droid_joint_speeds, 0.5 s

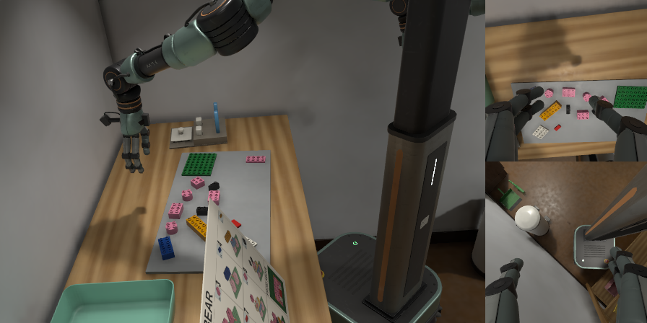R joints -58 4 140 0 -102 -91, 45 -256 223, -34 -6 -94, -7 100 -3, 126, tips 0 -75 146, 12 74 147, -12 74 147. L joints -17 66 71 72 -66 111, 322 652 206, 1 0 -100, 64 -77 0, 68, tips 0 44 146, 12 -42 147, -12 -42 147. Torso joints 921. Base. Camera -647 1112 839, 65 -54 -54, -67 -74 -7

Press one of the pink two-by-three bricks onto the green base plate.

[0.00, -0.01, 0.00, -0.01, 0.00, 0.00, 0.00, 0.000, 0.000, 0.000, 0.000, 0.000, 0.000, 0.000, 0.000, 0.000, -0.10, -0.33, 0.07, -0.33, 0.16, 0.09, 0.46, 0.000, 0.000, 0.000, 0.000, 0.000, 0.000, 0.000, 0.000, 0.000, 0.000, 0.000, 0.000, 0.000]
